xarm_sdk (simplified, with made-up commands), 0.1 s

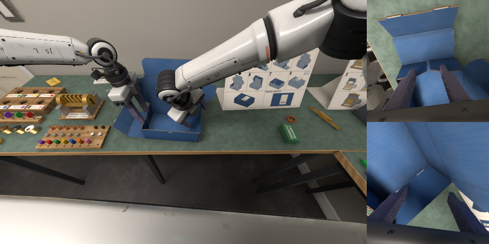R 486 -32 923, 37 -34 -87, 64 -58 50, 89. L 477 201 930, 0 -18 -98, 100 -3 1, 53. Base. Head 4 53. Camera 143 5 1332, 60 4 -80, 7 -100 0
right.set_servo_cartesian([486.4, -32.4, 923.0, 150.0, 0.3, 47.6])
right.set_gripper_position(590)
left.set_servo_cartesian([477.3, 200.5, 930.4, 179.4, 10.5, 88.2])
left.set_gripper_position(354)
base.move(0.0, 0.0, 0.0)
head.move(3.9, 52.7)

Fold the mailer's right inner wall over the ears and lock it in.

right.set_servo_cartesian([488.9, -29.6, 923.4, 150.0, 0.3, 55.6])
right.set_gripper_position(587)
left.set_servo_cartesian([475.9, 201.4, 924.5, 179.8, 10.2, 88.3])
left.set_gripper_position(356)
base.move(0.1, 0.0, 0.0)
head.move(3.9, 52.6)
